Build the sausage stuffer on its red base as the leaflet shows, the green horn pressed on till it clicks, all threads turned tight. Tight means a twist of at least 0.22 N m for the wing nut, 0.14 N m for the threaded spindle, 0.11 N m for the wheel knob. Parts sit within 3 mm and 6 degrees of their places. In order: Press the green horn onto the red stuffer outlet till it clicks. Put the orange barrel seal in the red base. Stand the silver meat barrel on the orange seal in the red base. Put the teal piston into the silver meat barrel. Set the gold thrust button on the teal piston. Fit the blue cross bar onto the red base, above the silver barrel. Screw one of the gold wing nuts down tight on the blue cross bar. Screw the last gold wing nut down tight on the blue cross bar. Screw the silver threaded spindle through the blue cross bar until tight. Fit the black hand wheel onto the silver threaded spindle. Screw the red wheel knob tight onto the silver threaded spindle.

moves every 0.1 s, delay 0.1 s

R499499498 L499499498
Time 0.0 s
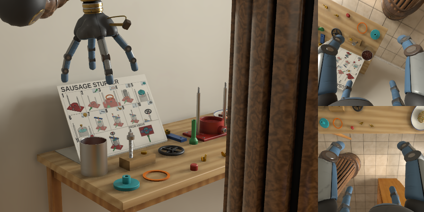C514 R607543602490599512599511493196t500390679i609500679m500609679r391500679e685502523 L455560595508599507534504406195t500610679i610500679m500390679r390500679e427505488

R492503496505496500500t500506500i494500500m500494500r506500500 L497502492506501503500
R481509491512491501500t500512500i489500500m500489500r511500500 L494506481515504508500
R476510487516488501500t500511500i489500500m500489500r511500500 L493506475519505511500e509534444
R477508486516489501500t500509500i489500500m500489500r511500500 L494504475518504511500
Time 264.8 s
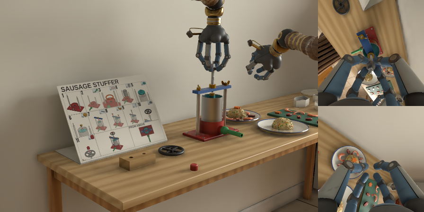C514 R616589778470561574590492543028t500476679i524500679m500524679r477500679e651539623 L560577728501600500405501531028t500523677i523500677m501476678r476500677e529487630

L501499498500451501500i500500501
L501499499500451500500i500500501
L500499499500451500500t500499500i500501500e507508499
L500500498500451500500i500500499
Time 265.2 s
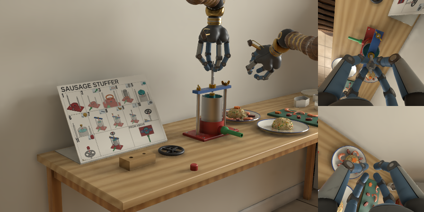C514 R616589778470561574590492543028t500476679i524500679m500524679r477500679e651539623 L560577728500600500410500457028t500524677i524500678m501476678r476500677e532492629

L500499498500451500500
L501499498500452500500
L500499499500452500500e508508500
L500499498500451500500
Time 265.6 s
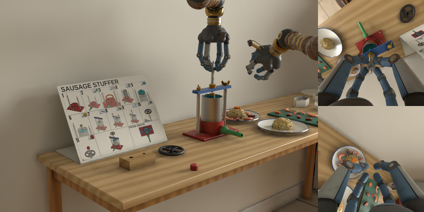C514 R616589778470561574590492543028t500476679i524500679m500524679r477500679e651539623 L560577728501600500462500407028t500523677i523500677m501476678r476500677e535497627

L500499498500451501500
L501500498500450501500
L501499499500449500500e510508500
L500499498500449500500
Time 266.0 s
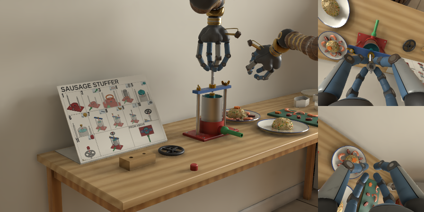C514 R616589778470561574590492543028t500476679i524500679m500524679r477500679e651539623 L560577728500600500537500407028t500523677i524500677m501476678r476500677e540502626

L500499499500449500500
L501500498500449500500e512508500
L500499498500449501500
L500499499500449501500
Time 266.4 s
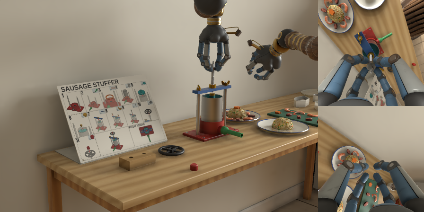C514 R616589778470561574590492543028t500476679i524500679m500524679r477500679e651539623 L560577728501600499592499460027t500523677i524500677m501476678r476500677e545506625

L501499498500449500500
L501499498500449500500e510507500
L500499498500449501500
L500499498500464501500
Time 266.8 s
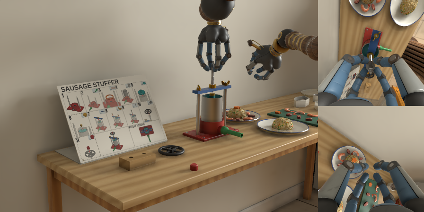C514 R616589778470561574590492543028t500476679i524500679m500524679r477500679e651540623 L560577728501600499593499537027t500523677i524500677m501476678r476500677e550510624

hold
L500499499500498501500
hold
Lt500502501i502500501m499498501r498500501
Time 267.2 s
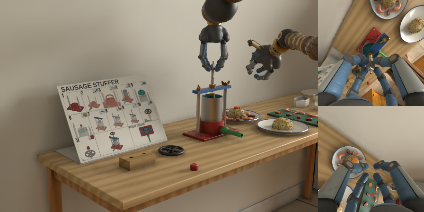C514 R616589778470561574590492543028t500476679i524500679m500524679r477500679e651540623 L560577728500600499582500557027t500523677i524500677m501476678r476500677e551510625

L500499498t500498501i498500501m499502501r502500501
hold
Lt500497501i496500501m500504501r503500501
Lt500501500i496500500m500505500r504500500
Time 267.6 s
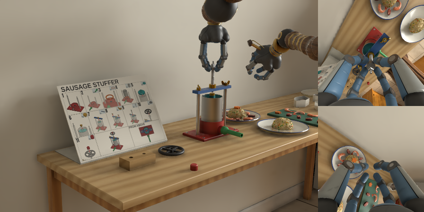C514 R616589778470561574590492543028t500476679i524500679m500524679r477500679e651540623 L560577728500600499583500556026t500522679i523500679m500477679r477500678e551511625

Lt500499499i498500499m500502499r502500499
Lt500487493i482500489m500518489r518500490
Lt500476486i468500478m500532478r532500479
Lt500471481i461500470m500539471r539499471
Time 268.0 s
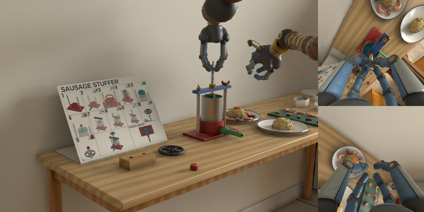C514 R616589778470561574590492543028t500476679i524500679m500524679r477500679e651540623 L560577728500600499583500556021t500520678i521500678m500479678r479500678e551511625

L500499498501515500500t500473482i462500472m500538472
L500498498501536500500r537500472e489492502
L500498498500548500500r537500473
L500498499500551499500
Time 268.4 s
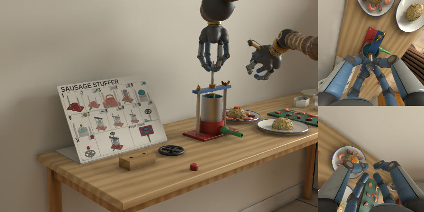C514 R616589778470561574590492543028t500476679i524500679m500524679r477500679e651539623 L560577728500600500599500514020t500520677i520500677m500479678r480500677e548508625

L500498499500551499500
L500498499500551500500e486488504
L500498498500552500500
L500498499500552499500
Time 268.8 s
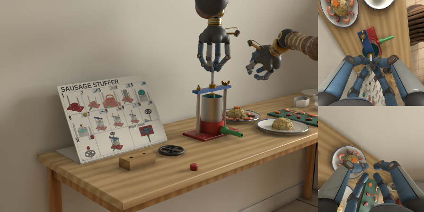C514 R616589778470561574590492543028t500476679i524500679m500524679r477500679e651540623 L560578728499600500580500440020t500520677i520500677m500479678r480500677e542505625

L500498499500551499500e489487504
L500498499500551499500
L500498499500551499500
L500498499501551500500e489487504
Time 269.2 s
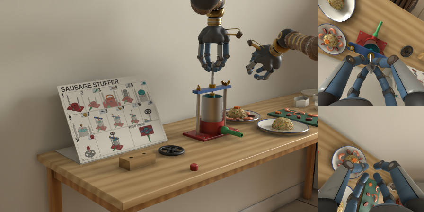C514 R616589778470561574590492543028t500476679i524500679m500524679r477500679e651539623 L560578728500600499514499401020t500520677i520500677m499479678r480500677e538500627

L500498499501550500500
L500498499500549499500
L501498499500549499500
L501498499500549500500e492486506
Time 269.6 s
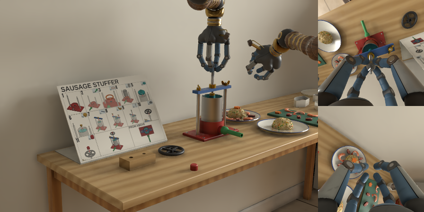C514 R616589778470561574590492543028t500476679i524500679m500524679r477500679e651539623 L559578728500600500442500418020t500520677i520500677m500480678r480500677e534495628

L501498499500549500500
L501498499500548500500
L501498499500548499500
L501498499500549499500e495487505
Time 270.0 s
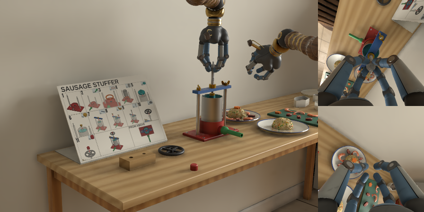C514 R616589778470561574590492543028t500476679i524500679m500524679r477500679e651540623 L559578728500600500402500479020t500520677i520500677m500480678r480500677e531490630

L501498498501549500500
L501498498501549500500
L501498498500549500500e497488506
L501498499500548500500
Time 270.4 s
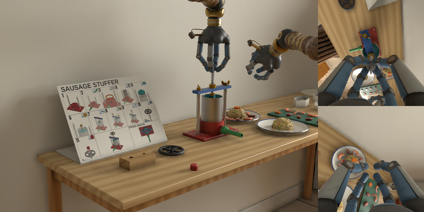C514 R616589778470561574590492543028t500476679i524500679m500524679r477500679e651539623 L559578728500600500414500551020t500520677i520500677m499480678r480500677e528485631

L501498499500548500500
L501498498500549500500i463502473m502538473e497489506
L501498498500546500500
L501498498500528499500
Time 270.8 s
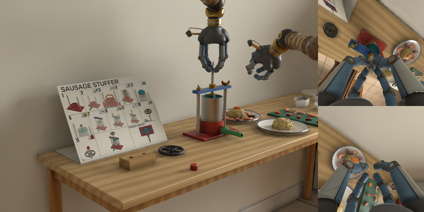C514 R616589778470561574590492543028t500476679i524500679m500524679r477500679e651540623 L559578728500600500469500595020t500520678i519497677m496480677r480504677e527481633

L501498498500510499500i464507474m507537473r538494472
L501498498500502500500
Li464510474m510537473r538492472
Lt500480488i472504482m504529481r530493480
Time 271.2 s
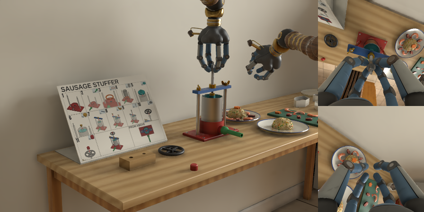C514 R616589778470561574590492543028t500476679i524500679m500524679r477500679e651539623 L559578728500600500477500597020t500520677i519496677m494480677r480505677e527481633

Lt500493497i490503495m503511495r511497495
Lt500501500i501500500m500499500r499500500
Lt500501500r499500500
Lt500501499i501500499m500498499r498500499
Lt500502499i501500499m500498499r498499499
Lt500503499i502500499m500497500r497499500
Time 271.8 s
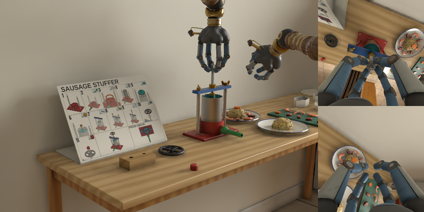C514 R616589778470561574590492543028t500476679i524500679m500524679r477500679e651539623 L560578728500600500477500597025t500523678i522495678m494477678r477506677e527481633

hold
L500497498t500501500
L500488499i501501500
L500478499t500501501i502503501m503498501r498498501
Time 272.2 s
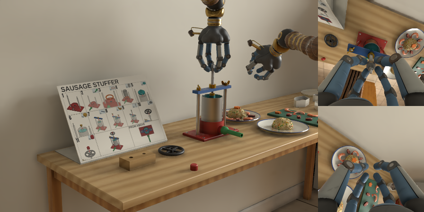C514 R616589778470561574590492543028t500476679i524500679m500524679r477500679e651540623 L560577728500600500477500597030t500525677i524495677m494475678r475505678e526480633

L500472498t500502501i503503501m504498501r498497501
L500473498t500502501i503503501m505498501r498496501
L500478498i502502501e495488502
L500486498
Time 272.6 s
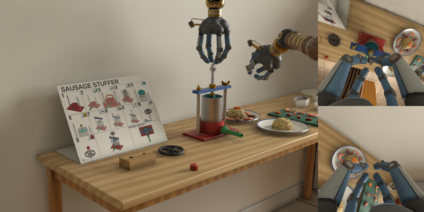C514 R616589778470561574590492543028t500476679i524500679m500524679r477500679e651539623 L559566728500600500477500597033t500527678i527499678m499473679r473501678e523475632

L500491499m501499500r499499500
L500495499t500501500
L500497498
L500498498
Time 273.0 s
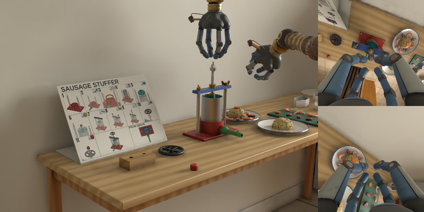C514 R616589778470561574590492543028t500476679i524500679m500524679r477500679e651539623 L560563728500600500477500597035t500527679i527499679m500473679r473500679e522474633

hold
hold
hold
L506500490509498501500t500501500i501501500m500499500r499500500
L513500482518496502500
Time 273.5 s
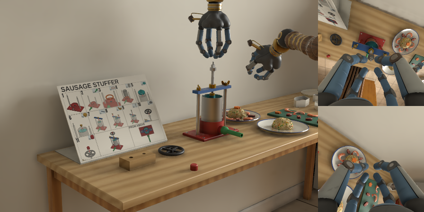C514 R616589778470561574590492543028t500476679i524500679m500524679r477500679e651539623 L560563728500600501477499597036t500528679i527500679m500473679r472500679e519475629

L517499475523496501500
L518500473525495501500i501500500
L519501473526494500500e481524449
L519503474525495499500
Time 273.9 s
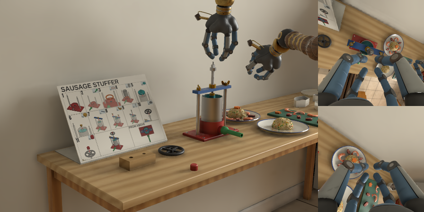C514 R616589778470561574590492543028t500476679i524500679m500524679r477500679e651539623 L566563719496593536470465589037t500529679i528500679m500472679r472500679e508485607

L517505475524495499500
L511509476524492498500
L504514476523490497500e513545438
L496520475520488495500e518541438
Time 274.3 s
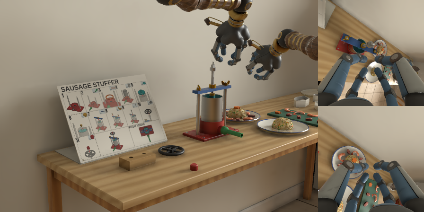C514 R616589778470561574590492543028t500476679i524500679m500524679r477500679e651539623 L572565710493575566460437567037t500529679i529500679m500472679r472500679e510504582

L484528477516486492500
L474534480512484491500
L465538483507483490500
L461540485504482489500
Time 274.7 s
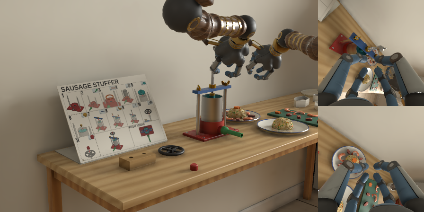C514 R616589778470561574590492543028t500476679i524500679m500524679r477500679e651539623 L563577701485560579440432541037t500529678i529500679m500472679r472500679e521518557

L458541487503482488500
L458541486502482488500e526517478
L460541483499482487500e524515483
L462541480495483486500e519511489
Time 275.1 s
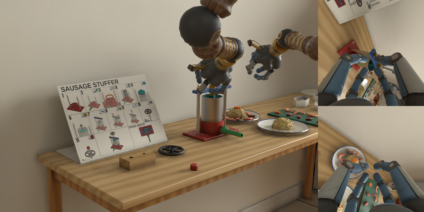C514 R616589778470561574590492543028t500476679i524500679m500524679r477500679e651539623 L544595696476561575420444519037t500529678i529500679m500472679r472500679e531525546

L463540478490484484500e505503499
L465540476486484483500e490495509
L469538474481485483500e480489519
L473535474478487483500e477486526
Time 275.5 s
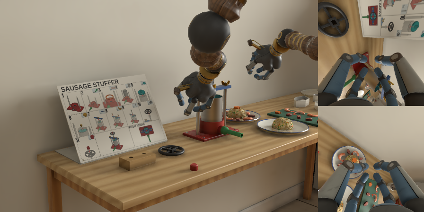C514 R616589778470561574590492543028t500476679i524500679m500524679r477500679e651540623 L528614685476578558406467504037t500529678i529500679m500472679r472500679e529525549

L477532474476488483500e479486533
L479531475475489484500
L482528476476489486500
L484524479479490488500
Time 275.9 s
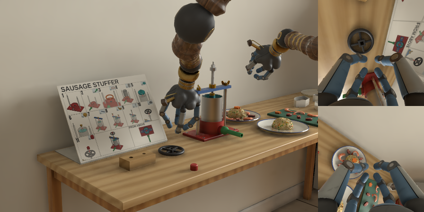C514 R616589778470561574590492543028t500476679i524500679m500524679r477500679e651539623 L517630673490597523401491494037t500529678i529500679m500472679r472500679e523519563

L490517486485493492500
L495509492490496496500
L497504495494498498500
L498501497
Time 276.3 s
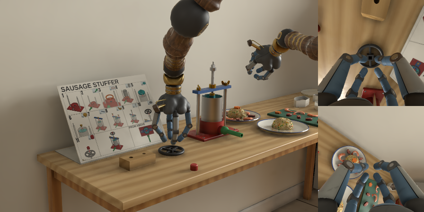C514 R616589778470561574590492543028t500476679i524500679m500524679r477500679e651539623 L514637667500600502401500485037t500529678i529500679m500472679r472500679e522518574

L499500497499500500500
L500500498
hold
hold
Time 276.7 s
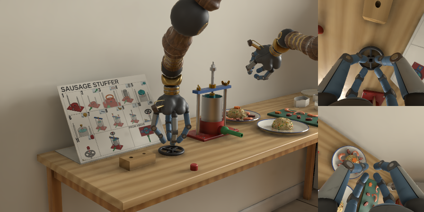C514 R616589778470561574590492543028t500476679i524500679m500524679r477500679e651539623 L513638666500600500401500485037t500529678i529500679m500472679r472500679e522518575

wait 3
L502499500
hold
hold
L500511500500499500500
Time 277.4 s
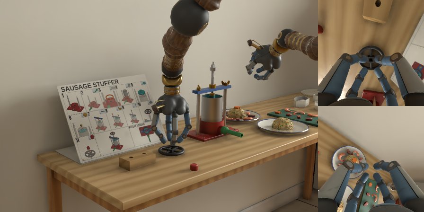C514 R616589778470561574590492543028t500476679i524500679m500524679r477500679e651539623 L513638666500600500401500485037t500529678i529500679m500472679r472500679e522518575

L500521499
L501520499
L501513499
L501508499
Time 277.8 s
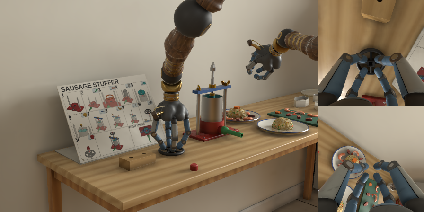C514 R616589778470561574590492543028t500476679i524500679m500524679r477500679e651539623 L513645667500600500401500484037t500529678i529500679m500472679r472500679e526519579

L501503499
L501502499i501500501
Lm500499501r498500501
hold
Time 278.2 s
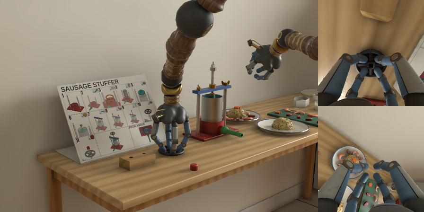C514 R616589778470561574590492543028t500476679i524500679m500524679r477500679e651539623 L513646666500600500401500484036t500529678i527500678m500472678r473500678e526519580

Li502500501m500498501
Lr497500502
Li503499501
Lt500498500i502500501
Lt500496501m500499501r498500501
L501502499
Lt500495500
Lt500494496i491500496m500510496r509500496
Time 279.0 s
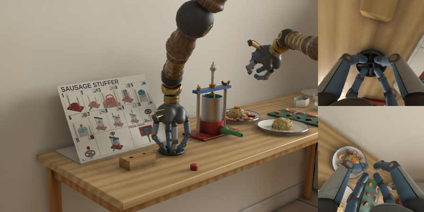C514 R616589778470561574590492543028t500476679i524500679m500524679r477500679e651539623 L513646666500600500401500484034t500526680i527500678m500472679r473500678e526519580

Lt500487492i480500490m500521489r520501490
Lt500481488i472500484m500529483r528501484
Li474500485r526500485
Lt500482490
hold
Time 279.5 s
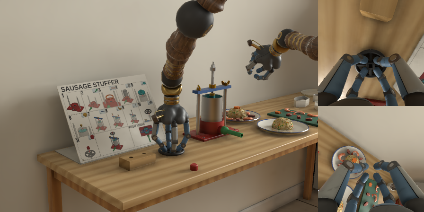C514 R616589778470561574590492543028t500476679i524500679m500524679r477500679e651539623 L513647666500600500401500484030t500524678i525500677m500474678r475500677e526519580

hold
L502488500
L503474501
L505460507e485490491
L510451512500501500500e483487496
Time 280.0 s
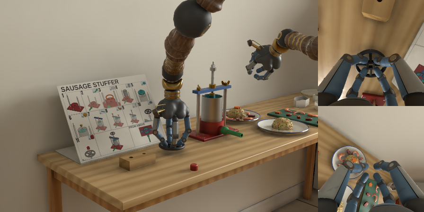C514 R616589778470561574590492543028t500476679i524500679m500524679r477500679e651539623 L514637668500600501401500484030t500524678i525500677m500474678r475500677e523518575

L513444515e483486499
L514442517499501500500
L514442518499501500500
L515442519
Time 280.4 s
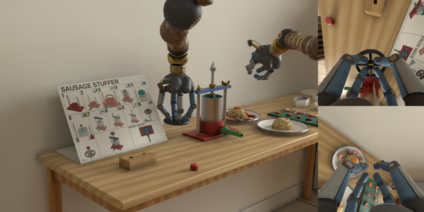C514 R616589778470561574590492543028t500476679i524500679m500524679r477500679e651539623 L520612675499600500401499485030t500524678i525500677m500474678r475500677e516512575

L514441518500501499500i474498485
L515441518500502499500
L515441518e486479520
L515442518499502500500
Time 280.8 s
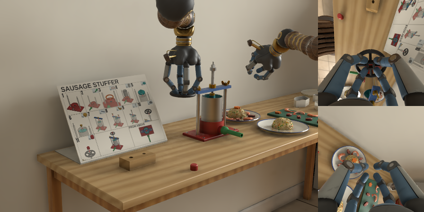C514 R616589778470561574590492543028t500476679i524500679m500524679r477500679e651539623 L526587683499600501401499487030t500524678i525500677m499474678r475500677e511505580

L515443519
L515446520500502499500m502527484r525498485
L518450523500503499500
L522457527500505500500
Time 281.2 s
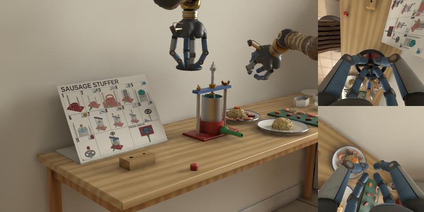C514 R616589778470561574590492543028t500476679i524500679m500524679r477500679e651539623 L532564692500600500400500491030t500524678i525499677m500474678r475500677e507496591

L528475536500507500500
L533494544500508500500e516484552
L537506548500507500500e523487554
L536509549500505500500e528490551
